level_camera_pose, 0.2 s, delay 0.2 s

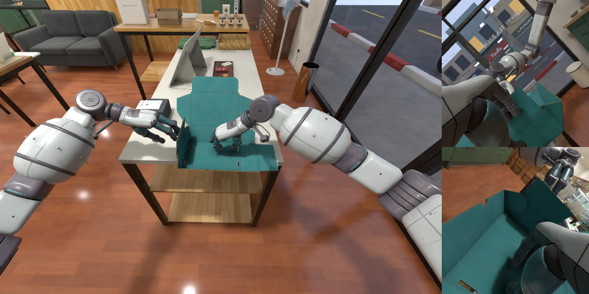R 23 548 504, -2 98 17, -100 -3 3, 29, tips 21 35 153, 29 84 154, 5 86 155. L -203 460 477, 51 85 13, -86 49 14, 46, tips 21 -25 153, 30 -91 154, 6 -91 155. Base. Head 0 47. Camera 1373, 0 73 68, 100 0 0
R506637376498598517400497503029t500500500i500500500m500500500 L449615369551585513414549514046t500500500i500500500m500500500 B500500500 E500500

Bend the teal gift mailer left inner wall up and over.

R506640376499599517400498503032t501498500i501501500m500499500 L459617370548587513412546514046m500499500 E499500
